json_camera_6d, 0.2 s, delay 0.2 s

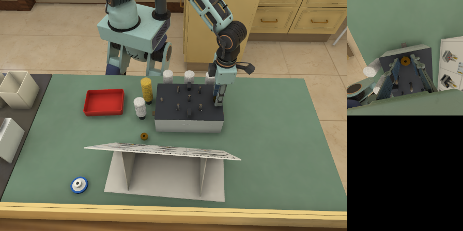R 169 -72 932, 1 56 83, 4 83 -56, 38. Camera 858, 0 -56 -83
{"arm": {"position": [0.169, -0.072, 0.932], "rotation": [0.999, -0.035, 0.015, 0.037, 0.829, -0.558], "gripper": 0.038}}

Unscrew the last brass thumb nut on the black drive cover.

{"arm": {"position": [0.169, -0.072, 0.932], "rotation": [0.944, 0.268, -0.194, -0.331, 0.782, -0.529], "gripper": 0.015}}
